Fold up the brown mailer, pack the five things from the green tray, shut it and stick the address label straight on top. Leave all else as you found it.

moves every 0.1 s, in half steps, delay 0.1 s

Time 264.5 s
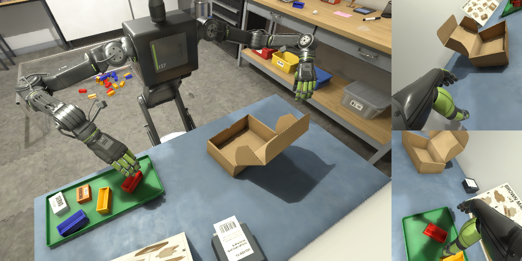C548 R431642345500600500592500462096t515488623i521606624m504606625r488607621l472604602e349602397 L609647438497598483517517597080t515501624i521406626m504405625r487405621l472404606e575624527

R491576505t500518501i500483501m500487500r500487500l501491505
R490592506i500484501m500487500r500487500
R491584505t500513500i500488500m500487500r500488500l500494503
R496552505t500507500i500494500m500489500r500488500l500492503
R497518504i500495500m500495500r500495500l500491503
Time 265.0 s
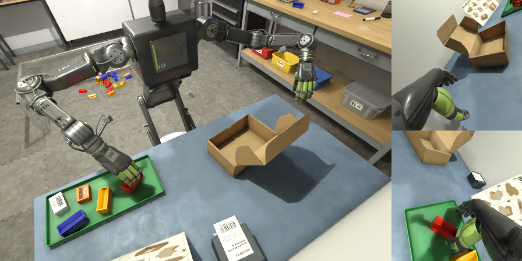C548 R429662346500600500592500462066t515507624i521588625m504589625r488591621l472595607e348603399 L609647438497598483517517597080t515501624i521406626m504405625r487405621l472404606e575624527

Rt500503500i500499500m500501500r500495500l500492502
Rt500507500i500498500m500501500r500498500
R498500501500502500500t500501500i500499500
R499518503500508500500t500506500i500495500m500497500
R498538505500512500500t500497500i500499500m500497500
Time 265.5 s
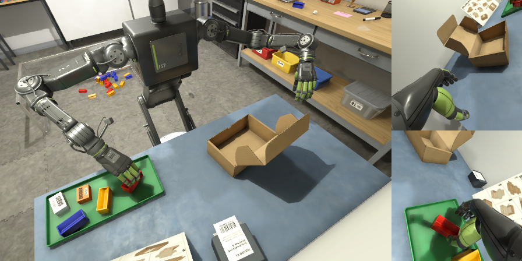C548 R429663346500600499592500461057t515513624i521584625m504587625r488584621l472586610e348603399 L609647438497598483517517597080t515501624i521406626m504405625r487405621l472404606e575624527

R498548505500510500500
R497546502i500502500
R498540501
R500530500
R498514501
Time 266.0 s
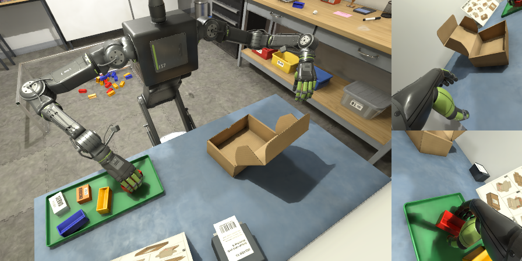C548 R429675347500600500590500456058t515511624i521583625m504584625r488584621l472586610e348608399 L609647438497598483517517597080t515501624i521406626m504405625r487405621l472404606e575624527

hold
R499498503
Rt500506500i500494500m500494500r500494500l500496500
Rt500513500i500488500m500488500r500488500l500489500
Ri500488500m500488500r500488500
